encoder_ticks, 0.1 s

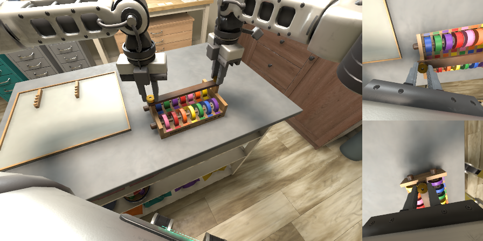R joints 96 -8 -102 41 -77 86 -81, 549 39 121, 0 0 -100, -78 -63 0, 25. L joints 91 54 -89 116 -88 92 81, 396 210 122, 0 0 -100, 34 -94 0, 23. Torso joints 421. Base. Head 18 52. Camera 112 23 427, 59 19 -79, 31 -95 0
3143,1956,891,2512,1177,3032,1123,25,3087,2668,1041,3363,1043,3092,2971,23,421,0,0,2048,2252,2639

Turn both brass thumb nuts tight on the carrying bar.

3148,1956,881,2511,1188,3030,1445,15,3083,2670,1046,3363,1043,3094,2644,13,421,0,0,2048,2251,2639
